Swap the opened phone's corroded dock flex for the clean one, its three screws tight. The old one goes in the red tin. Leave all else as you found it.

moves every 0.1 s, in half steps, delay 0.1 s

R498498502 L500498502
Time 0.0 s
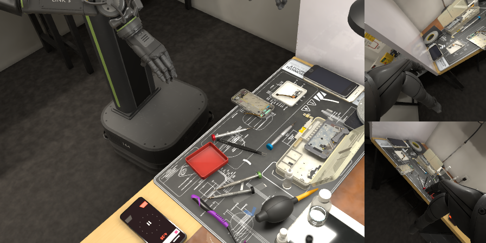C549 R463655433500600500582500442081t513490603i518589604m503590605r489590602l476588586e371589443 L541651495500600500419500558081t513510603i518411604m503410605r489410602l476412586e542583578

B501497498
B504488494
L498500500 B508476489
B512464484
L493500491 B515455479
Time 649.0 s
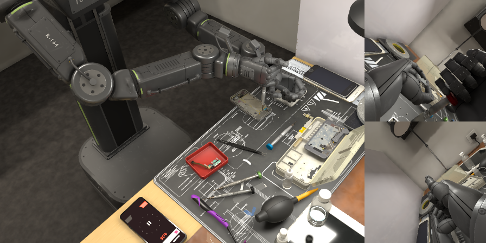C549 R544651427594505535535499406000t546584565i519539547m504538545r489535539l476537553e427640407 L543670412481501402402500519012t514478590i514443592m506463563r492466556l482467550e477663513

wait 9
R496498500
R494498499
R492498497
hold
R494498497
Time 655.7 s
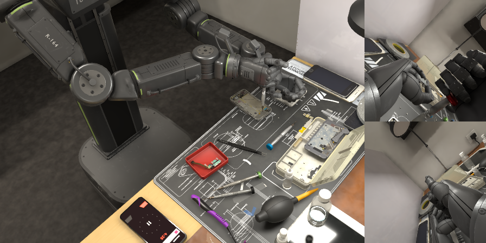C549 R544652427594505535535499406000t546584565i519539547m504538545r489535539l476537553e427640407 L543670412481501402402500519012t514478590i514443592m506463563r492466556l482467550e477663513

hold
R500496500
hold
R500498502
R500498502
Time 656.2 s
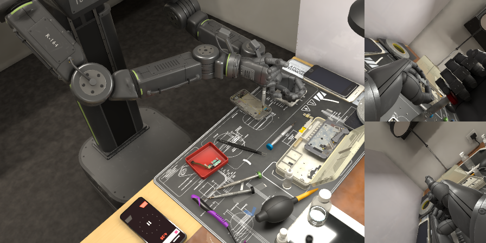C549 R544651427594505535535499406000t546584565i519539547m504538545r489535539l476537553e427640407 L543670412481501402402500519012t514478590i514443592m506463563r492466556l482467550e477663513

hold
hold
R496498500
R494500501
R492500501
R492498499
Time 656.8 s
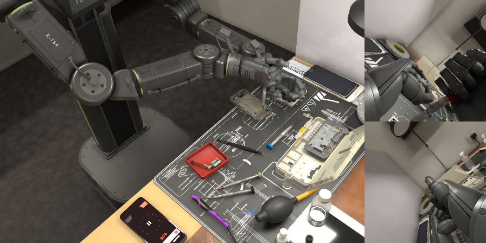C549 R544652427594505535535499406000t546584565i519539547m504538545r489535539l476537553e427640408 L543670412481501402402500519012t514478590i514443592m506463563r492466556l482467550e477663513

hold
R494498497
hold
hold
hold
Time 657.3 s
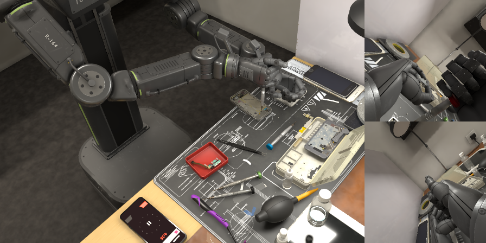C549 R543652426594505535535499406000t546584565i519539547m504538545r489535539l476537553e426640407 L543670412481501402402500519012t514478590i514443592m506463563r492466556l482467550e477663513

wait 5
R500498500
R500496502
hold
R498498504
R496498504
hold
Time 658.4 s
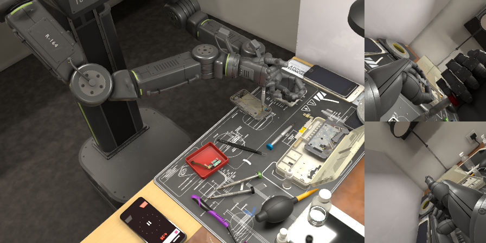C549 R544651427594505535535499406000t546584565i519539547m504538545r489535539l476537553e427640407 L543670412481501402402500519012t514478590i514443592m506463563r492466556l482467550e477663513

hold
hold
hold
hold
hold
